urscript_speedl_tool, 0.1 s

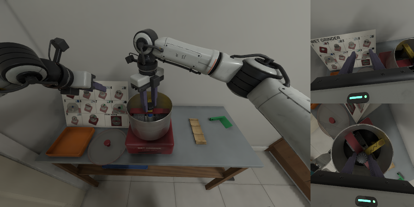R -26 326 351, 0 100 0, 69 0 72, 44. L -260 258 390, 2 69 72, 100 0 -3, 50. Base. Camera 578, 0 66 75, 100 0 0

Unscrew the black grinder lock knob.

speedl(in_tool([0.000, 0.000, 0.000, 0.00, 0.00, 1.98]), a=5) # right
rq_move(147) # right
speedl(in_tool([0.000, 0.000, 0.000, 0.00, 0.00, 0.00]), a=5) # left
rq_move(155) # left
set_base([0.000, 0.000, 0.00])
